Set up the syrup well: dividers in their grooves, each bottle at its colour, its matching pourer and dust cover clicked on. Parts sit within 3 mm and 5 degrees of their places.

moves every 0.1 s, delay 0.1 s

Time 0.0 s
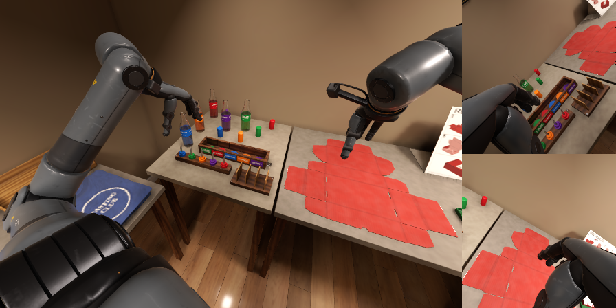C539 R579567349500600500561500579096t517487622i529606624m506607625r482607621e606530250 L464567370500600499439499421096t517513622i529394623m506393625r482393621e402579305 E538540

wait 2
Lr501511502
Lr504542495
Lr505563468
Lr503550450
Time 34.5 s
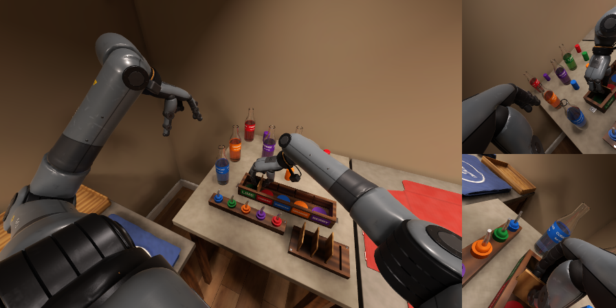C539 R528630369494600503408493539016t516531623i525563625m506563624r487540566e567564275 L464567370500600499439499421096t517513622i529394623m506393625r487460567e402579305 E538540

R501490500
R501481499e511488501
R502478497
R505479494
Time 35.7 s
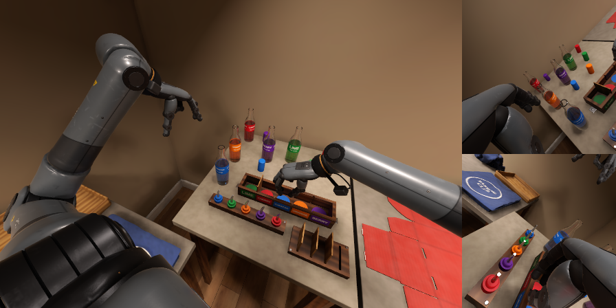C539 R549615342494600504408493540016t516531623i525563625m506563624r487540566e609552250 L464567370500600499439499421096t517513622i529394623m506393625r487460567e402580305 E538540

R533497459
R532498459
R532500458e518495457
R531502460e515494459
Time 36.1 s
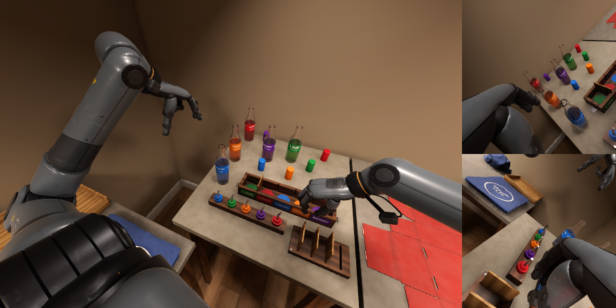C539 R564614324494600503409494541016t516531623i525563625m506563624r487540566e619549230 L464566370500600499439499421096t517513622i529394623m506393625r487460567e402579305 E538540

R526506467e510498466
R520509475499500500500e506499476
R511513487
R504514496
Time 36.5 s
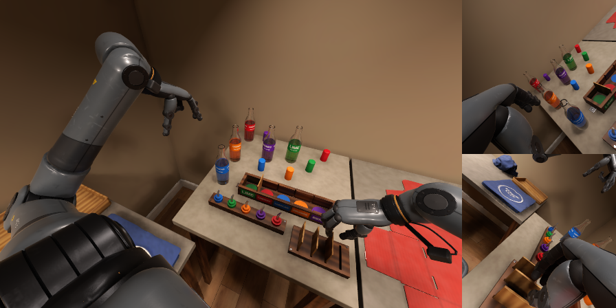C539 R574616311495600503409494541016t516531623i525563625m506563624r487540566e622549220 L464566370500600499439499421096t517513622i529394623m506393625r487460567e402579305 E538540

R501510500
hold
hold
hold
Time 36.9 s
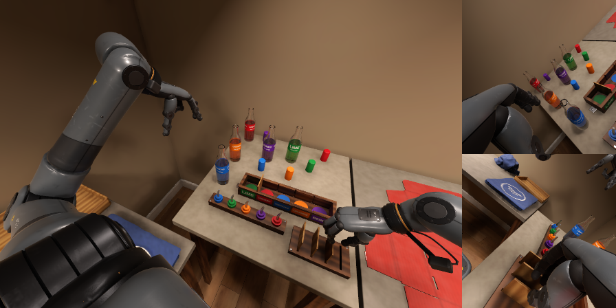C539 R575620310495600502409494541016t516531623i525563625m506563624r487540566e622550219 L464567370500600499439499421096t517513622i529394623m506393625r487460567e402579305 E538540

R499505500
R499512501
R500517501
R500519500
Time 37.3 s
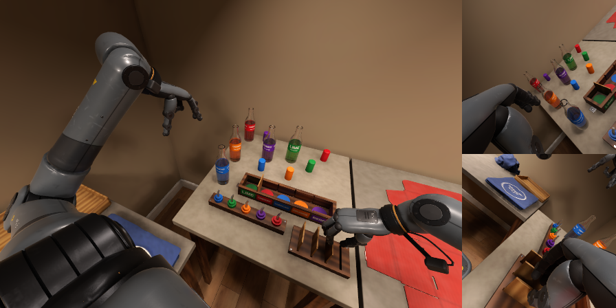C539 R575624310495600502409494541016t516531623i525563625m506563624r487540566e622553220 L464567370500600499439499421096t517513622i529394623m506393625r487460567e402579305 E538540

R500516500
R500512500
hold
R500502499
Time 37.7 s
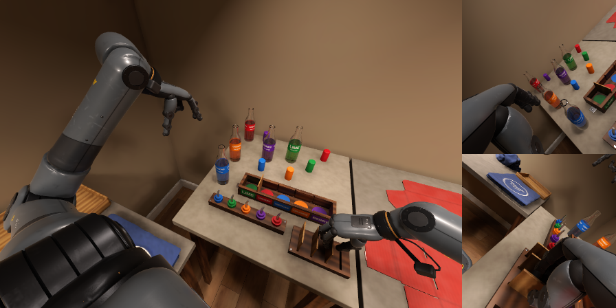C539 R575630310495600502409494541016t516531623i525563625m506563624r487540566e621556221 L464567370500600499439499421096t517513622i529394623m506393625r487460567e402579305 E538540

hold
Rt501504500i499493499m500496500
hold
Rt500504500m500496500
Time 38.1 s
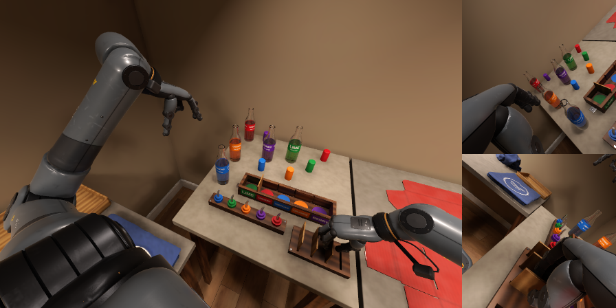C539 R575631310495600503409494541011t517533623i525559625m506561624r487540566e621556221 L464567370500600499439499421096t517513622i529394623m506393625r487460567e402579305 E538540

Rt500504500i500496500m500496500
Ri500496500m500496500
Rt500504500i500496500m500495500
Rt500499500i500501500m500495500
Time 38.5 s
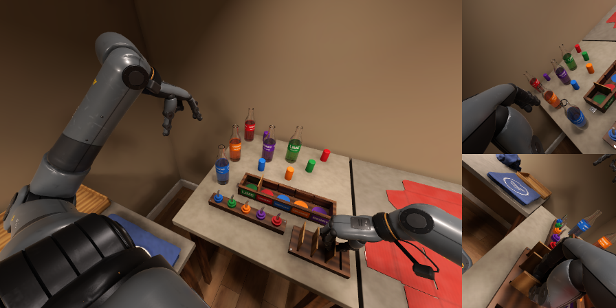C539 R575631310495600503409494541003t517536624i524554625m506556624r487540566e621556221 L464567370500600499439499421096t517513622i529394623m506393625r487460567e402579305 E538540

Rt501505498i500497499m500499499
R500500500t502516494i499492497m500495497r500501498
Rt503526489i499487495m500491494r500500497
Rt503527489i499486494m500489494r500500497
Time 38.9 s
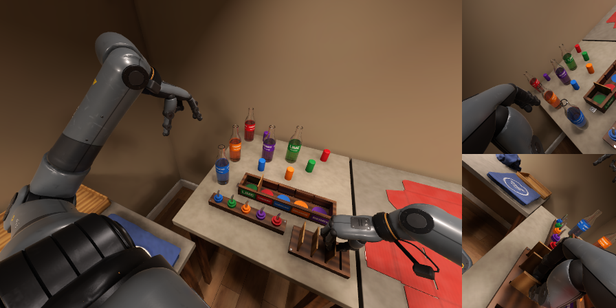C539 R575631310495600503409494541000t517538623i524554625m506554624r487540565e621556221 L464567370500600499439499421096t517513622i529394623m506393625r487460567e402579305 E538540

Rm500488494r500500497
Rt504525489r500500497
R500500500i499485493r500500497
Rm500488493r500500497
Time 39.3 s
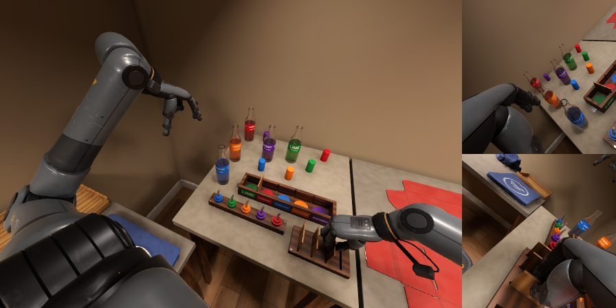C539 R575630310495600503409494541000t516539623i524554625m506554624r487540561e621556221 L464567370500600499439499421096t517513622i529394623m506393625r487460567e402579305 E538540

R500495500
R500486500r500501498
R500476501e501485499
R498467503
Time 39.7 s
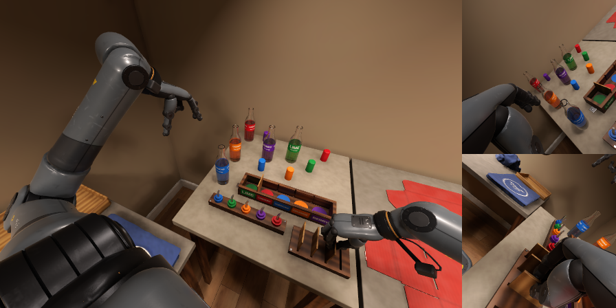C539 R574628310495600503409494541000t516539623i524553624m506554624r487541559e621555220 L464567370500600499439499421096t517513622i529394623m506393625r487460567e402579305 E538540

R494463511r500501499
R487464522
R482469532
R478476539e488493539
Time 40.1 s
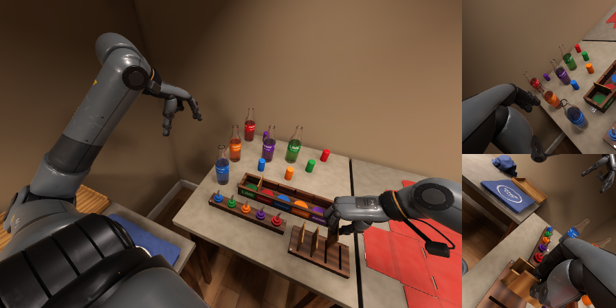C539 R570611317495600503409494541000t516539623i524553624m506554624r487542557e620548228 L464567370500600499439500421096t517513622i529394623m506393625r487460567e402579305 E538540

R475484543
R474489544
R474492544
R474495544e472501542
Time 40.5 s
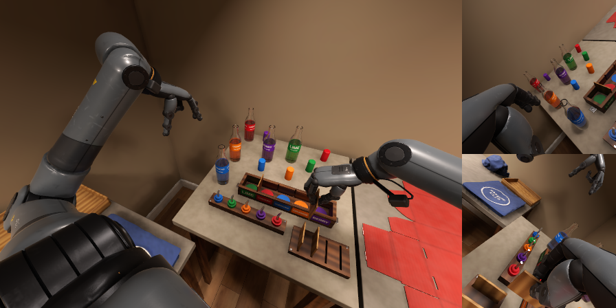C539 R559604336494600502409494541000t516539623i524553624m506554624r487542557e611548247 L464567370500600499439499421096t517513622i529394623m506393625r487460567e402579305 E538540

R475499545e468502542
R475504545e462507540
R477512539e462511535
R483521530e468512524
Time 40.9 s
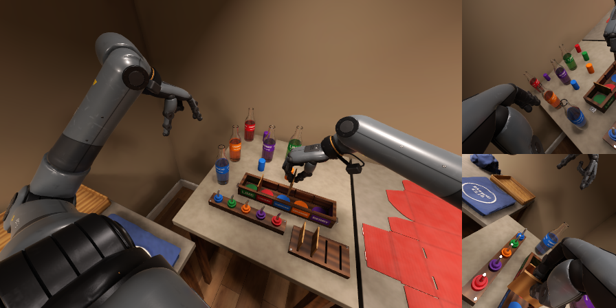C539 R549604353494600502409494541000t516539623i524553624m506554624r487542557e599549261 L464567370500600499439499421096t517513622i529394623m506393625r487460567e402579305 E538540

R491525518
R497523507
R500517501
R501508500
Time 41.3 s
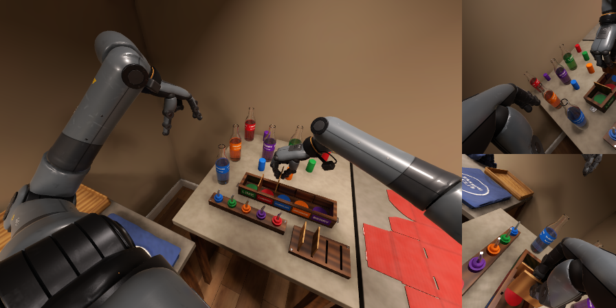C539 R544613362494600502409494541000t516539623i524553624m506554624r487542557e588554268 L464566370500600499439499421096t517513622i529394623m506393625r487460567e402579305 E538540

R501502500
hold
hold
hold
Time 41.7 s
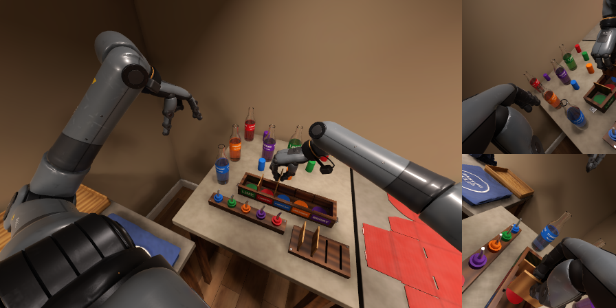C539 R544615362494600502409494541000t516539623i524553624m506554624r487542557e588555268 L464566370500600499439499421096t517513622i529394623m506393625r487460567e402579305 E538540

hold
hold
R499503500498499498500
R499505500497499497500
R499505500
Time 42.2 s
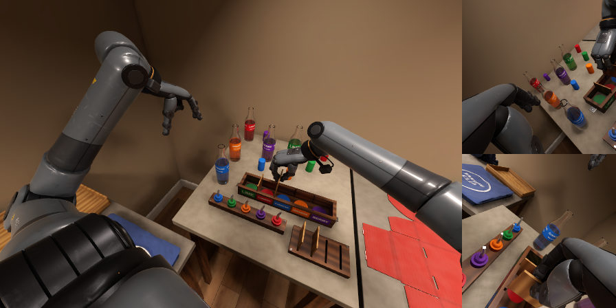C539 R544616362497600500408497540000t516539623i524553624m506554624r487542557e586555270 L464566370500600499439499421096t517513622i529394623m506393625r487460567e402579305 E538540

R500504500499500499500
R501504499
R500503499
R500503500
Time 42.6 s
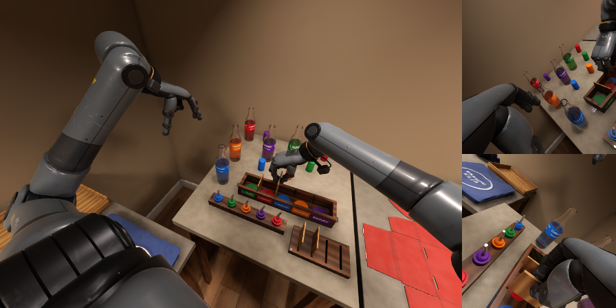C539 R544618362498600499408498540000t516539623i524553624m506554624r487542557e585556270 L464566370500600499439499421096t517513622i529394623m506393625r487460567e402579305 E538540

R499504500
R499505500
R500506500
hold
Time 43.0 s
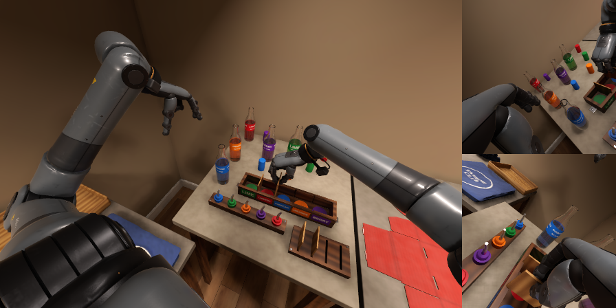C539 R544619362498600499408498540000t516539623i524553624m506554624r487542557e585557270 L464566370500600499439499421096t517513622i529394623m506393625r487460567e402579305 E538540

hold
hold
R500498499
R500493499
